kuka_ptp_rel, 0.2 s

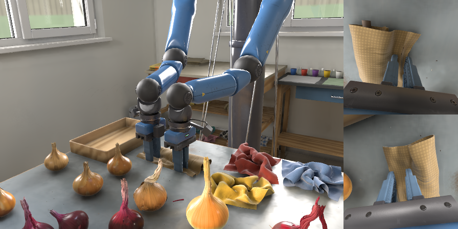R joints -21 33 55 0 -88 -65, 585 -18 15, -1 0 -100, -100 6 1, 22. L joints -13 29 62 0 -90 -80, 592 101 13, 1 0 -100, 100 -5 1, 15. Torso joints 656. Base. Camera 1262 589 452, -75 -58 -31, -60 80 -3

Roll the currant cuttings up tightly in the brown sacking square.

R: PTP_REL {A1 0.01, A2 0.03, A3 -0.06, A4 0.01, A5 0.03, A6 -0.01}
R: GRIP(16.2)
L: PTP_REL {A1 0.03, A2 0.31, A3 -0.53, A4 0.10, A5 -0.10, A6 -0.02}
L: GRIP(12.5)
